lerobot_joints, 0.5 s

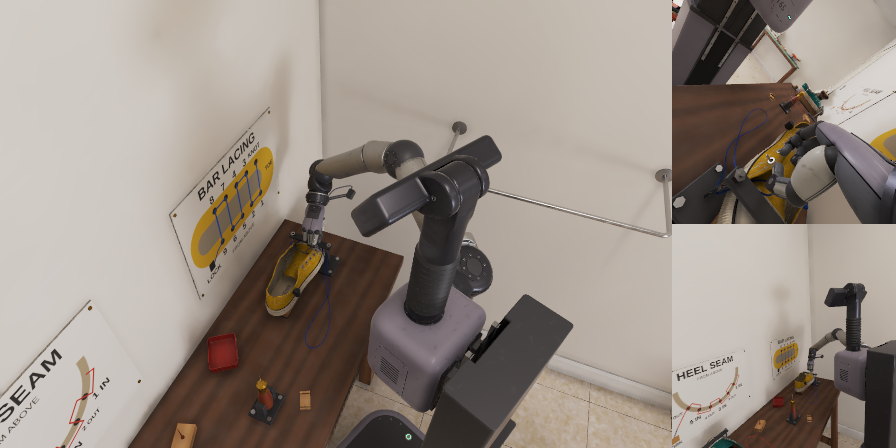R joints 116 24 18 71 10 -79 -129, 475 -140 110, -14 15 -98, -48 86 20, 5, tips 14 27 91, 15 53 92, 5 36 62, -8 34 55. Torso joints 746. Base. Camera -161 426 1098, 48 -49 -73, -71 -71 0
{"j1.pos": 116.3, "j2.pos": 24.2, "j3.pos": 17.5, "j4.pos": 71.3, "j5.pos": 10.1, "j6.pos": -78.8, "j7.pos": -129.2, "grip.pos": 6, "thumb_x.pos": 14.1, "thumb_y.pos": 27.2, "thumb_z.pos": 90.8, "index_x.pos": 15.3, "index_y.pos": 52.6, "index_z.pos": 92.3, "middle_x.pos": 4.8, "middle_y.pos": 36.1, "middle_z.pos": 62.2, "ring_x.pos": -8.2, "ring_y.pos": 33.7, "ring_z.pos": 55.5, "t1.pos": 745.8, "forward.pos": 0.0, "left.pos": 0.0, "turn_left.pos": 0.0}

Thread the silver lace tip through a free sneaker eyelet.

{"j1.pos": 112.7, "j2.pos": 27.0, "j3.pos": 18.0, "j4.pos": 69.3, "j5.pos": 15.8, "j6.pos": -81.6, "j7.pos": -123.0, "grip.pos": 6, "thumb_x.pos": 14.2, "thumb_y.pos": 27.2, "thumb_z.pos": 90.8, "index_x.pos": 15.3, "index_y.pos": 52.5, "index_z.pos": 92.2, "middle_x.pos": 4.7, "middle_y.pos": 36.2, "middle_z.pos": 62.4, "ring_x.pos": -8.2, "ring_y.pos": 33.6, "ring_z.pos": 55.6, "t1.pos": 745.8, "forward.pos": -0.2, "left.pos": -0.1, "turn_left.pos": 0.0}
